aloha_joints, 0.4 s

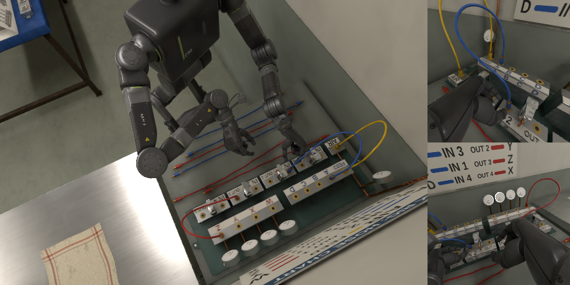R joints 67 40 -92 132 10 -106 158, 443 -134 180, 61 33 -72, 52 -85 5, 13, tips 15 27 124, 15 67 125, 6 43 74, -10 40 66, -22 39 60. L joints 36 8 -50 85 -1 -58 98, 577 -47 90, 33 -61 -72, -89 -46 -1, 13, tips 15 -27 124, 15 -67 125, 6 -43 74, -10 -40 66, -22 -39 60. Torso joints 390. Base. Camera 595 -443 1076, -29 24 -93, 76 65 -7
[0.630, 0.140, -0.865, 1.491, -0.018, -1.011, 1.711, 0.13, 0.015, -0.027, 0.124, 0.015, -0.067, 0.125, 0.006, -0.043, 0.074, -0.010, -0.040, 0.066, -0.022, -0.039, 0.060, 1.175, 0.697, -1.614, 2.298, 0.181, -1.846, 2.754, 0.13, 0.015, 0.027, 0.124, 0.015, 0.067, 0.125, 0.006, 0.043, 0.074, -0.010, 0.040, 0.066, -0.022, 0.039, 0.060, 0.390, 0.000, 0.000, 0.000]

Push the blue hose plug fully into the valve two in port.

[0.645, 0.123, -0.881, 1.439, -0.022, -0.979, 1.732, 0.07, 0.015, -0.033, 0.123, 0.016, -0.062, 0.124, 0.006, -0.043, 0.074, -0.010, -0.040, 0.065, -0.021, -0.039, 0.059, 1.175, 0.698, -1.614, 2.298, 0.180, -1.846, 2.754, 0.13, 0.015, 0.027, 0.124, 0.015, 0.066, 0.125, 0.006, 0.043, 0.074, -0.010, 0.040, 0.066, -0.021, 0.039, 0.060, 0.390, 0.000, 0.000, 0.001]
